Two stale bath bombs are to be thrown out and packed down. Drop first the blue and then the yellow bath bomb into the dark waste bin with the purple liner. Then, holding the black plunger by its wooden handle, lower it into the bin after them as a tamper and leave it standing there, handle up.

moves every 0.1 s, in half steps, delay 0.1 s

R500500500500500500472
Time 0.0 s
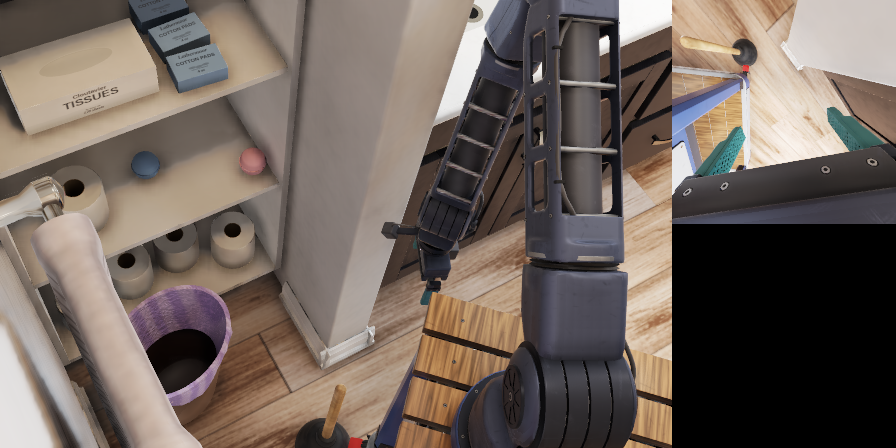C559 R573856439501600501494499600110e586675459

R500482500500502502500
R500456500498504504500
R500420502499508508500
R500390502497512510500
R500366502495514513500
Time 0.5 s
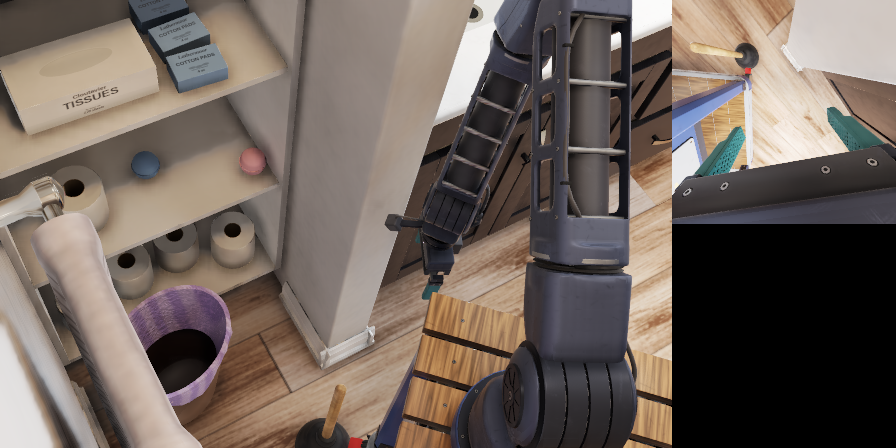C559 R573846439497600500497500600110e590664452

R498356504493514513500
R496352502491514511500
R496352502491514511500
R494350501491514509500e458366351
R492350499493514509500e449376344
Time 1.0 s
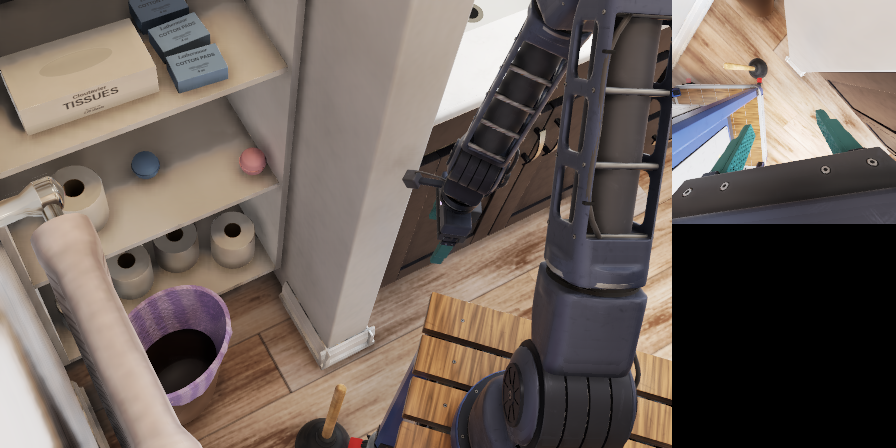C559 R573814440489599495508506600082e589634427

R486350497493514507500e441388339
R481352494493516507500
R475354488492516503500
R468356483492518501500
R457362474494518499500
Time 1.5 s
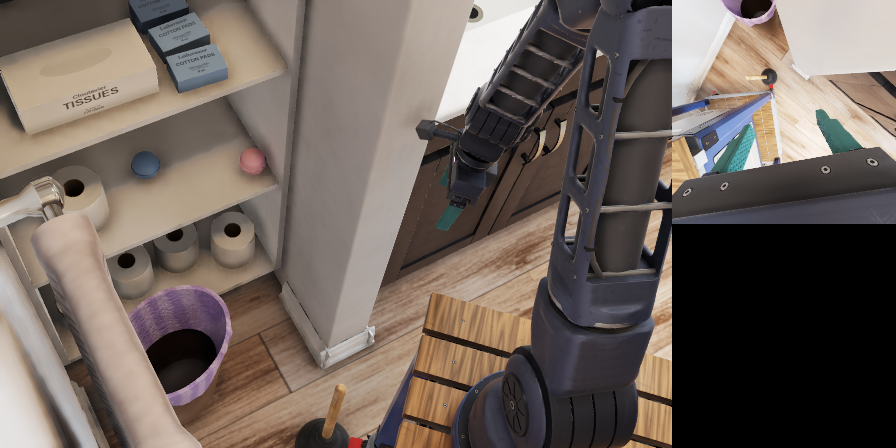C559 R569787439485599493518510598082e579614393

R447368467496520496500
R432378458497522494500
R419390453501524492500
R403410453505524491500
R387432454509526491500
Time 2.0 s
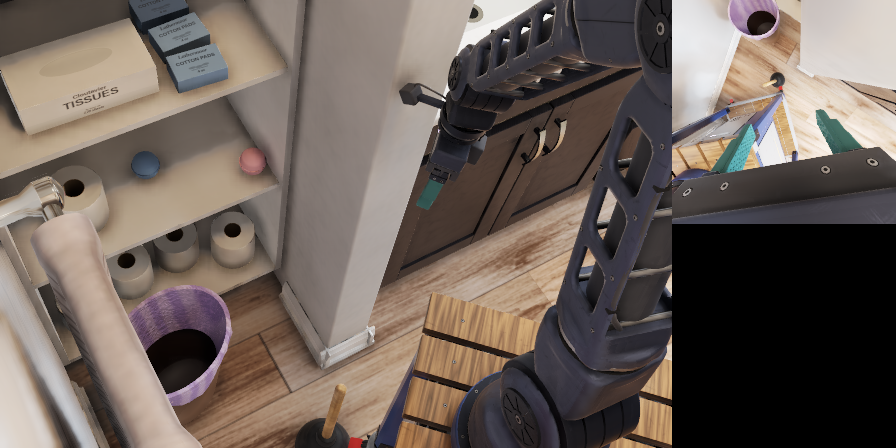C559 R555762431488599494533509594082e581604361

R374462462511528493500
R365492475516528495500
R365524493518526496500
R366550511520524500500
R374570526520522504500
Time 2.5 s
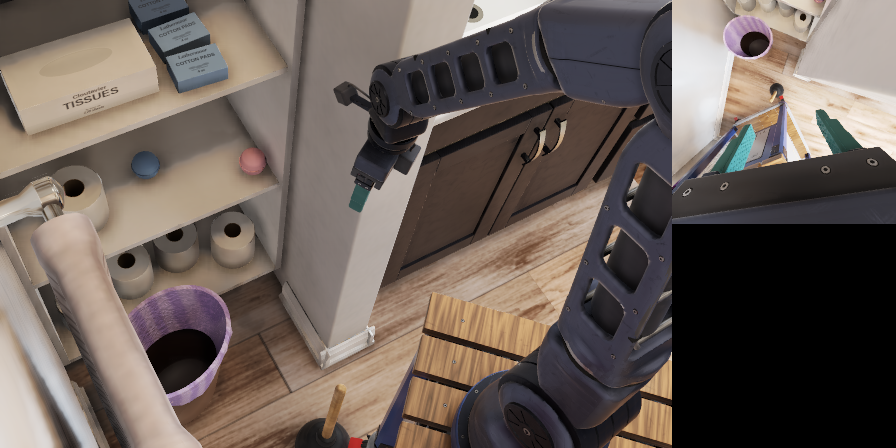C559 R526763427493599508551497586082e575604358

R383582539521520506500
R392592546521518508500
R397596554521516510500
R401600560519514512500
R405602563519514512500
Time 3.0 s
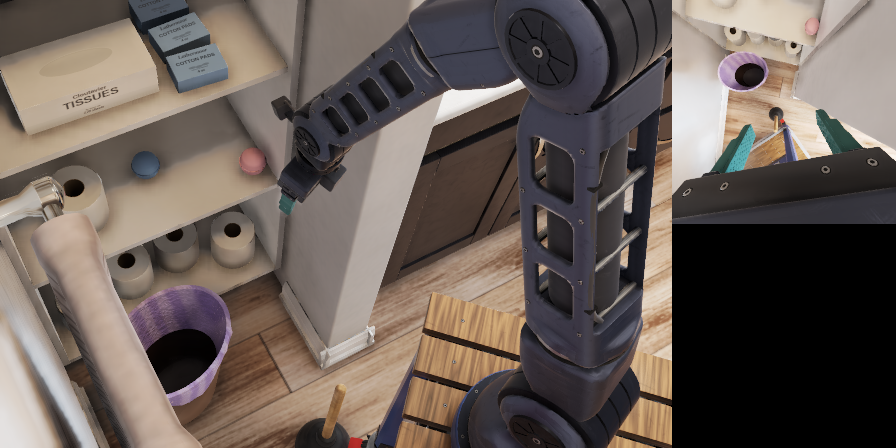C559 R506779435490597521561489579082e549613373

R410602567519512512500
R412602567517512512500
R414602570517512512500
R414602572515512515500
R415602574515510515500
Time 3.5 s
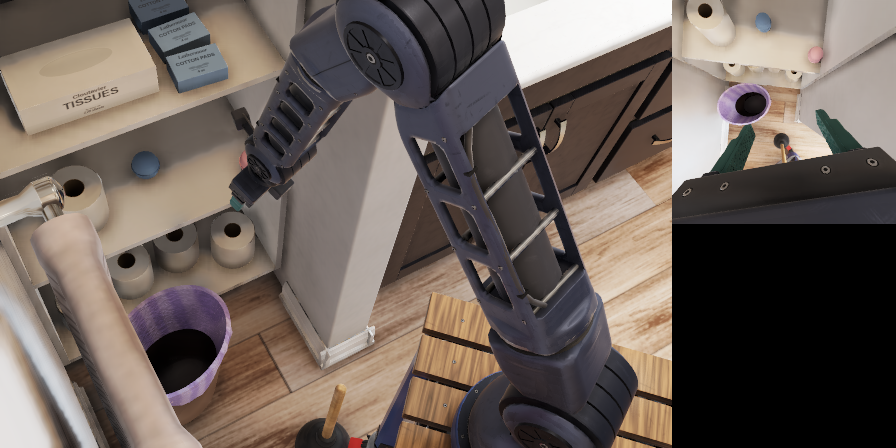C559 R488800448484593533568486572082e521630384

R417600578516510517500
R417600578514510517500
R417598580512510517500
R417598580512510517500
R417598582512510519500
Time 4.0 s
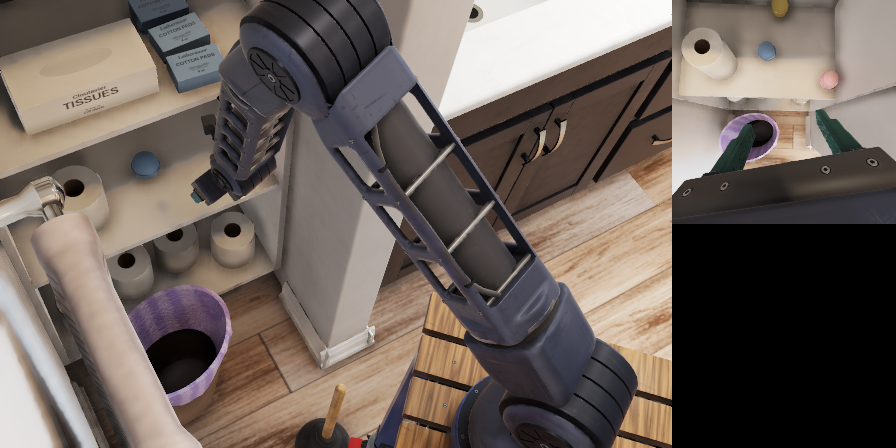C559 R470820463476587542574488566082e502652396

R417598582512510519500
R420598584512510519500
R420598584510510519500
R421598584510508519500
R425596581510508521500
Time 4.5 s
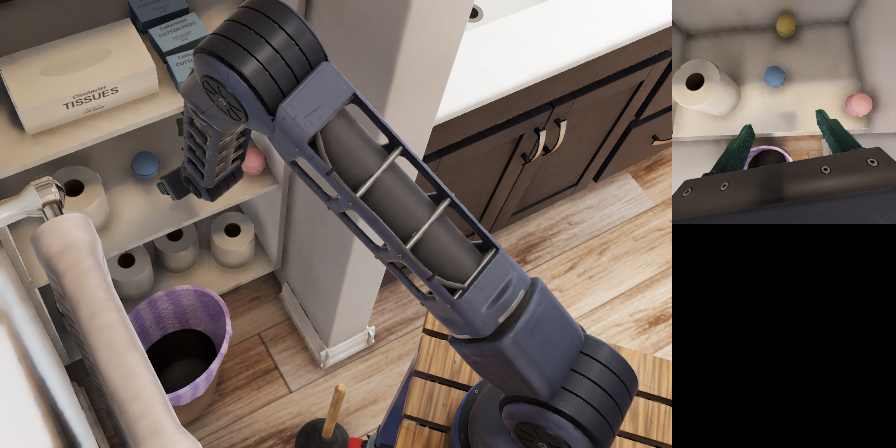C559 R453839479469581550580494560082e491676407

R431594579512508519500
R442582570510506517500
R455566556509504513500
R472542541507504509500
hold
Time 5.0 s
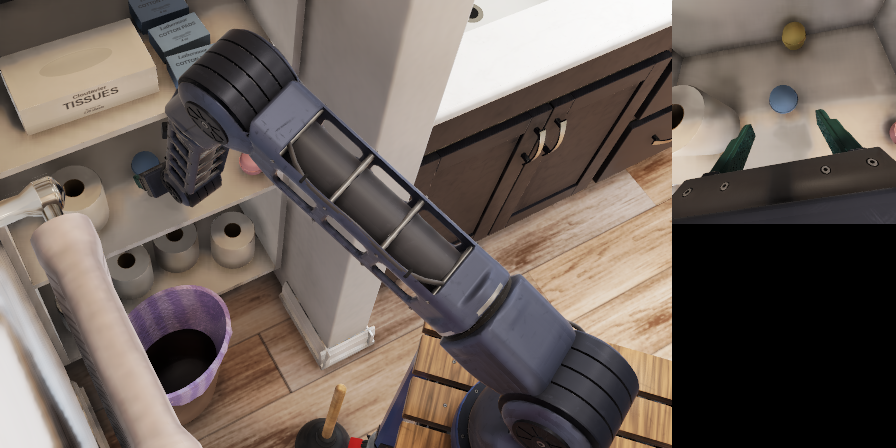C559 R441856492462573556582499557082e486696415

hold
hold
hold
hold
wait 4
R495514511
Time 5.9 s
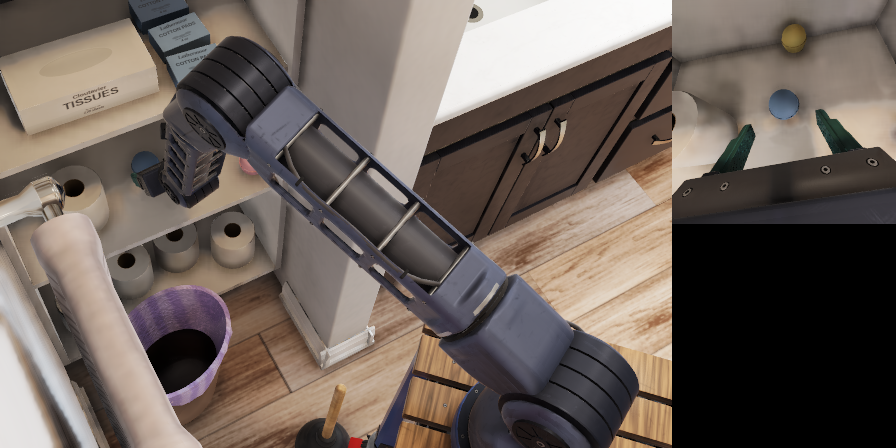C559 R440856493462573557583499556082e485698415

R488532519
R479554534
R472564543
R470564547
R472558543
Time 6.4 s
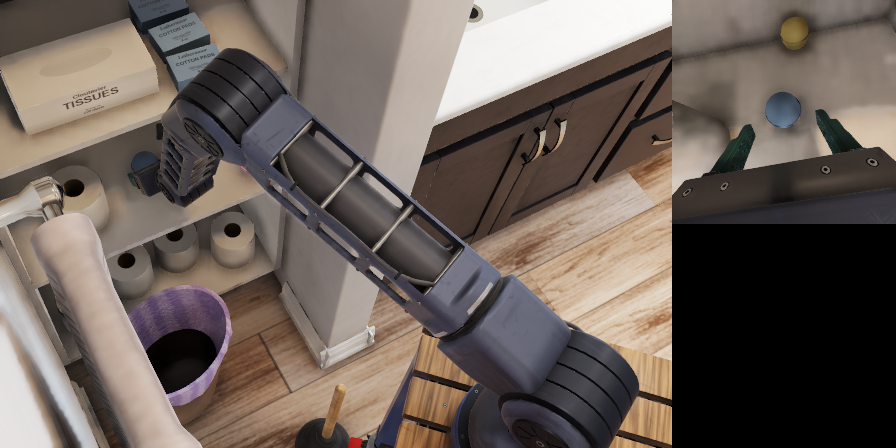C559 R436866499462573557583499556082e484709419

R477546536
R483534528
R490520517
hold
hold
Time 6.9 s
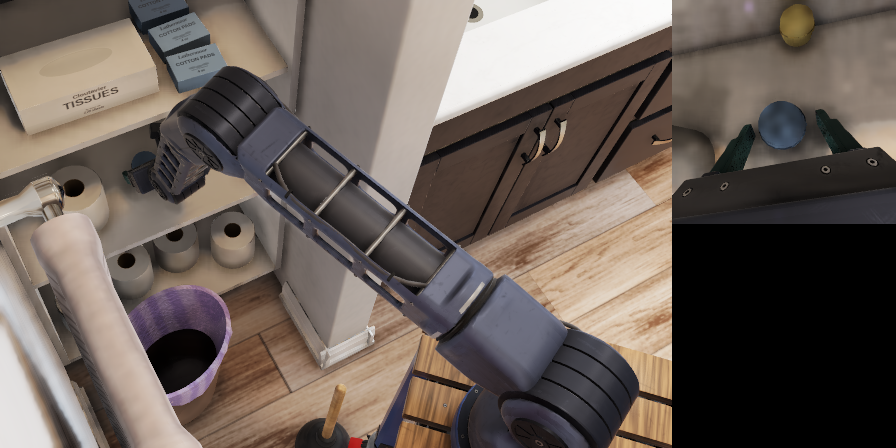C559 R433873505462573557583499556082e484718421

R498500500500500500470
hold
hold
hold
hold
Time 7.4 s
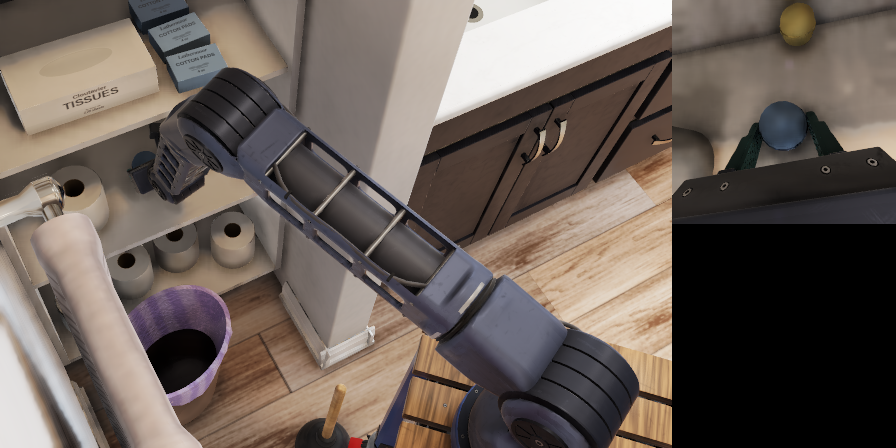C559 R433873505462573557583499556058e484719421

hold
hold
R500498500500500500490
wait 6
R503476494
R508452483500498500500
R520430456502496498500
R533426429504492496500
R543438400507488493500
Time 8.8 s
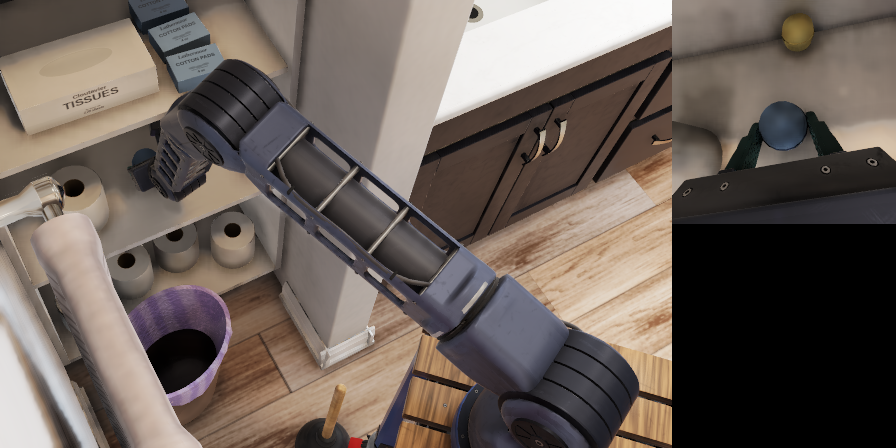C559 R434865501461573557582499557058e484708418

R549460385507486491500
R550486375509484489500e465456427
R550506373507482489500e461478427
R550524371507480487500e459496432
R548534371505478485500e462508437
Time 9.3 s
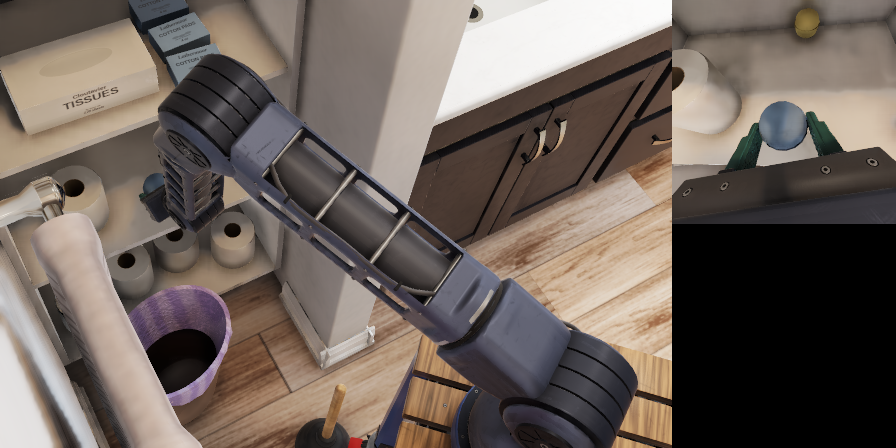C559 R445861475460572556574490567058e478699405

R545548375502474484500e465518449
R539558380498468480500e470526461
R530568397492464479500
R520572414486462477500
R510574437482462478500
